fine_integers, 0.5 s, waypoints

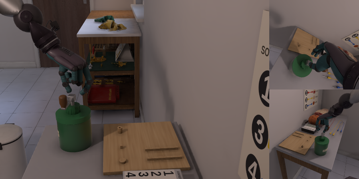R 510 63 189, 0 1 -100, 95 -30 0, 29, tips 15 25 124, 24 69 125, 6 69 125, -10 40 65, -21 39 59. Camera 573 -767 515, 12 92 -37, 99 -13 0
51032,6342,18946,-25310,-18533,-65,2862,1509,2510,12399,2371,6868,12525,574,6877,12492,-975,4049,6528,-2143,3892,5924

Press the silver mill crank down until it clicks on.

51266,6331,16895,-25311,-18550,-41,2860,1526,2438,12402,2370,6861,12527,572,6820,12499,-978,4057,6554,-2118,3893,5926
